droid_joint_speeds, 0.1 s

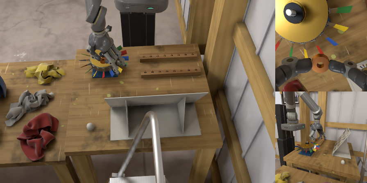R joints 56 31 48 120 -48 50 -66, 502 -122 160, 1 0 -100, 39 92 0, 27, tips 0 -28 158, 30 98 175, 0 23 160, -30 98 175. Torso joints 860. Base. Camera 1544 160 1217, -63 -7 -77, -8 100 -3

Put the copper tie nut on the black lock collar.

[0.65, 0.06, 0.39, 0.19, -0.29, 0.07, -1.81, 0.92, 0.000, 0.000, 0.000, 0.000, 0.000, 0.000, 0.000, 0.000, 0.000, 0.000, 0.000, 0.000, 0.000, 0.000, 0.000, 0.00]
